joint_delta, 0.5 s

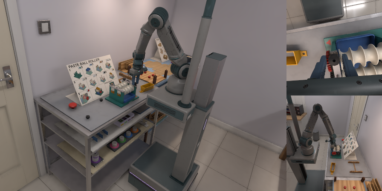R joints -61 31 -54 140 54 31 148, 371 79 148, 0 0 -100, 9 100 0, 35. Torso joints 595. Base. Camera -427 1211 804, 47 -74 -48, -80 -58 12

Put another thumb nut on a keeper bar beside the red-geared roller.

R396419396481327553502500 B500500500
